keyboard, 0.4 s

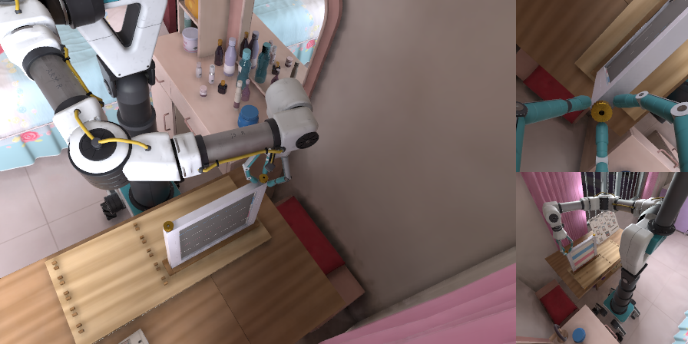R 139 797 506, 0 100 0, -75 0 66, 30, tips 0 -21 199, 19 11 200, -19 11 199. Base. Camera 1109, 13 83 54, 99 -15 0

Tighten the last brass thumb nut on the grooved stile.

> q50
